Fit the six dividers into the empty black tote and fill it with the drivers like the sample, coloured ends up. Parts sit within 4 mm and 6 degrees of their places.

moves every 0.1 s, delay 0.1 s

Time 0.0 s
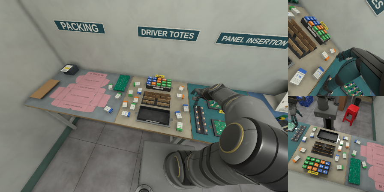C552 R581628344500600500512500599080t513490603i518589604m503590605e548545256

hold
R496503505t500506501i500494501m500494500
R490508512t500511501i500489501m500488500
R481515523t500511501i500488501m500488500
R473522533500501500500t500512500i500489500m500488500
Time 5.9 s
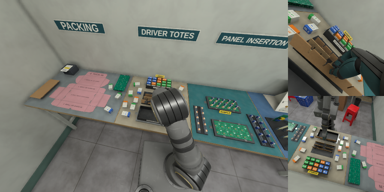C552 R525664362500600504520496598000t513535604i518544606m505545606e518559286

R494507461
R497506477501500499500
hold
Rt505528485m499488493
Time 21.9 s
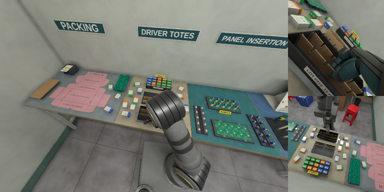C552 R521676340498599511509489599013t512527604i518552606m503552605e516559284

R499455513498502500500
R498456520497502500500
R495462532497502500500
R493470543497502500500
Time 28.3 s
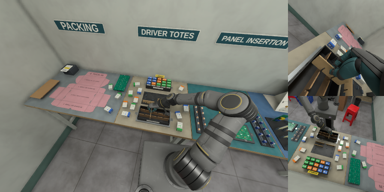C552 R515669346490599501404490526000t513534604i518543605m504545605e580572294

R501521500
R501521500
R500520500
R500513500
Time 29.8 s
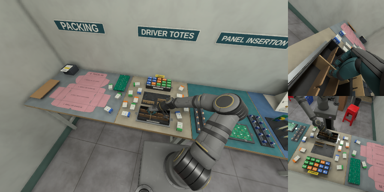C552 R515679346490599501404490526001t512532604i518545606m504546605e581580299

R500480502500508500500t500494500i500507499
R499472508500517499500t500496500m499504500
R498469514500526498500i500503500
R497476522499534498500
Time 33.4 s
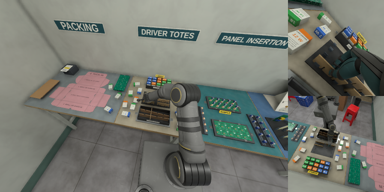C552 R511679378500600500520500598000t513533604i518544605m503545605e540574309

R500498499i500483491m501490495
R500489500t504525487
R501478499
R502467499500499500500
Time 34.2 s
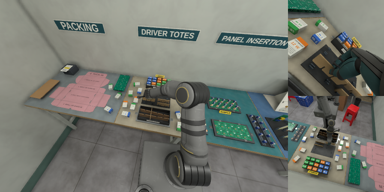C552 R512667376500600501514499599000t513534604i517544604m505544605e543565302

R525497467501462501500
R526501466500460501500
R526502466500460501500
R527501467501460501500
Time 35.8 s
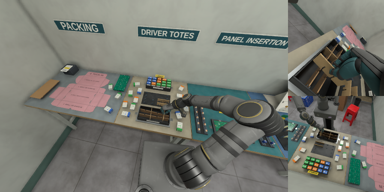C552 R539667341494600501402494520000t513534604i517544605m503544604e585569283

R496499507500508499500m501491496
R490499514500516499500
R481499524500527500500
R476500531500534500500m499490494
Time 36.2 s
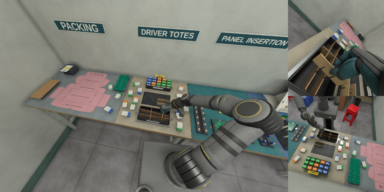C552 R537667344495600501405495531000t513534604i517544605m505544605e584568283

R473500536500539500500
R472499537500541499500
R472499538501542499500
R471499537501543499500m501492496
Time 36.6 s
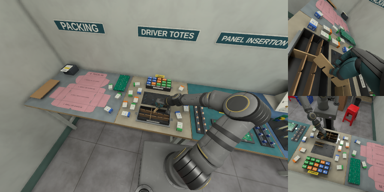C552 R528667356496600503429495570000t513534604i517544605m503543605e578566288

R471499538501543500500e447493525
R471500538501543500500e441497525
R473503537501542500500e444505525
R475508534500541499500e452515527
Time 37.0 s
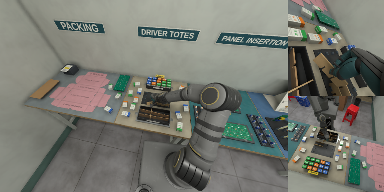C552 R518667369498600505473495596000t513534604i517544605m503544605e561564297

R480515525500535499500e466522526
R487520516500527499500
R494516508500515500500
R498509504500507500500
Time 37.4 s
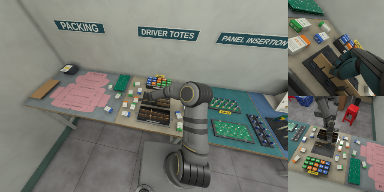C552 R512672377501600505512495599000t513534604i517544605m503544605e548570306

hold
hold
Rt502525487m501491495
R501500499501499500500
R501501498502498499500
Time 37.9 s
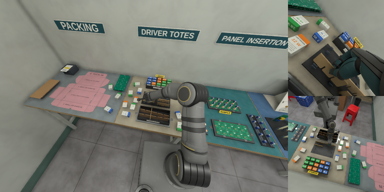C552 R511674378501600504516495599000t513534604i517544605m503544605e546572308

R501504497504497499500
R500507498503497499500
R500510499
R500512500
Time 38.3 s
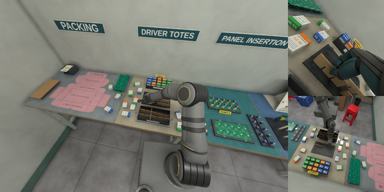C552 R511675377502600508513492599000t513534604i517544605m502544605e546572308

R501512500
R501508500
hold
hold
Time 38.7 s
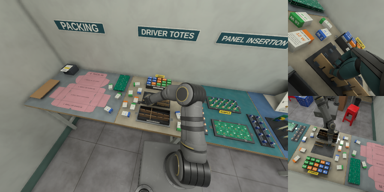C552 R511679377502600508512492599000t513534604i517544605m502544605e546575310

Rt501524487
hold
Rt501519491i499487494m502493496
R500500500t500507498i500496498m501498499
Rt501499500i501500500m500501500
Rt501499500i502501500m499501500
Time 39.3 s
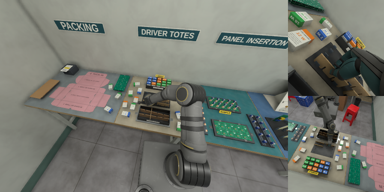C552 R511679377502600508512492599000t512534604i514545605m503544605e546575310

R501501500t501498500i501502500m499502500
Rt500498500i501502500m499502500
R501499500t500495500i501506500m500507500
R501490499500497500500t500494500
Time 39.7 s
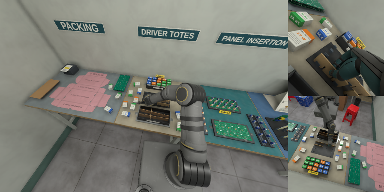C552 R511679377502600508512492599002t513531604i517547605m501546605e546575310

R501480498500493500500t500496500m501505500
R502471493499483500500m502502500
R502469486499474500500
R504475479498467500500
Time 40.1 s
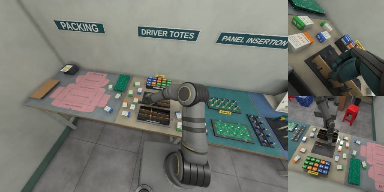C552 R511674377501600508504492600013t512527604i517552605m502552605e547571307

R505484473498464500500
R506493470497463500500
R505497469497463500500
R505499469497462499500
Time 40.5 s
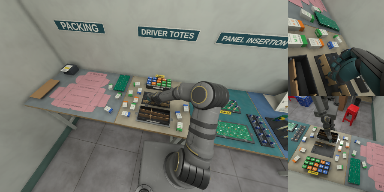C552 R512667368499600506464494593013t513526604i517552605m504552605e555564299

R505500469498462499500
R505500469498462499500
R505501470498463499500e523506494
R504503471498463499500e515507498
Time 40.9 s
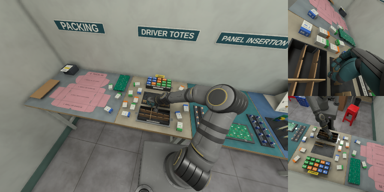C552 R514667357499600503426497567013t513526604i517552605m504552605e567565295

R504507473498464499500e511509502
R503512479499470499500e508512507
R502516486499478499500
R501513493499487500500
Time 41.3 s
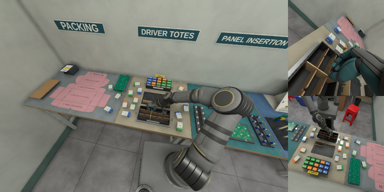C552 R515669348500600501405499530013t513526604i517552605m504552605e572568295

hold
hold
hold
R499506501500501499500
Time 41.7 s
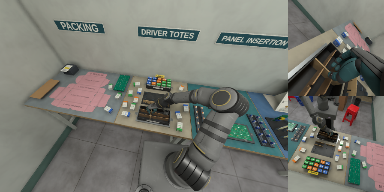C552 R515672346499600500402499519013t513526604i517552605m504552605e573571298

R499513501
R499517501500501499500
R500517500
R500511500
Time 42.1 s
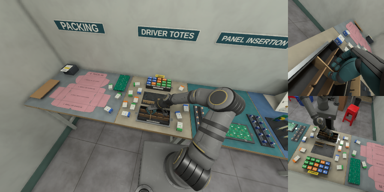C552 R515677346501600500402501520013t513526604i517552605m504552605e573573299

hold
hold
Rt500501500i500499500m500498500
Rt500503500i500496500m500495500
hold
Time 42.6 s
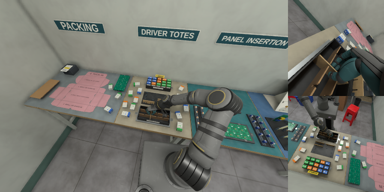C552 R515679346501600500402501520013t513526604i517552605m504552605e573575301

Rt500503500i500496500m500495500
Rt500503500i500496500m500495500
Ri500496500m500495500
Rt500503501i500496500m500496500
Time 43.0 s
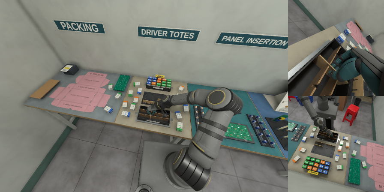C552 R515679346501600500402501520004t513530604i517548605m504546605e573575301

Rt500503501i500495500m500497500
Rt501505499i500497499m500498499
Rt502515493i499491495m500495497
Rt503525486i499485491m501492494
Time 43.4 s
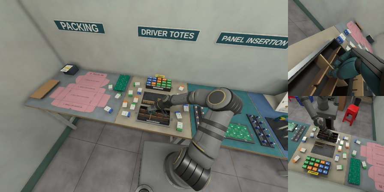C552 R515679346501600500402501520000t513531605i517544606m503543606e573574301

Rt503526486i499484491m501491495
R500499500t503526487i499483492m501490495
R500495500t503525487
R500491500
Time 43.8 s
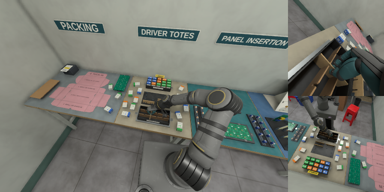C552 R515679346501600500402501520000t513533603i518543604m505543605e573575301

R501487500m497490494
R501486500
R500486500
R500488500
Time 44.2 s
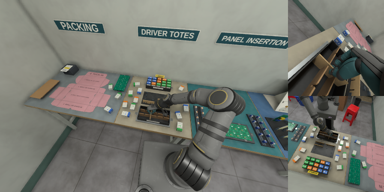C552 R515675346501600500402501520000t514533604i518543605m507543605e573572299

R500492500
R501496500
hold
hold
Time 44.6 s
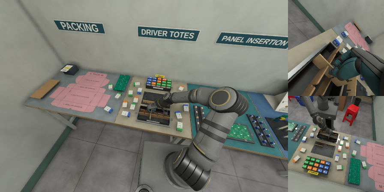C552 R515672346501600500402501520000t514533604i518543605m507543605e572570298

hold
R500504501500499501500
R501509501500498502500
R501512501500497503500
R501513501501498504500t503526487i498485492m497489494
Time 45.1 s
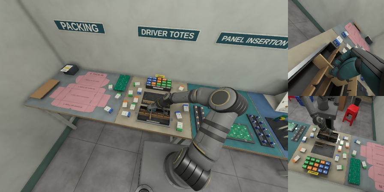C552 R515673346500600500402500519000t514533604i518543605m507543605e573571298

R501511501501499505500
R501510500501500505500
R501506500501500504500
R501504500501500503500i499484491m499490494
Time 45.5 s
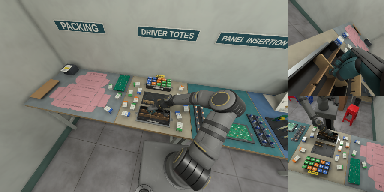C552 R515678346494600501402494517000t514533604i517543605m505542605e577577300

hold
hold
R500500501500500501500t503526486i498484492m502492496
hold
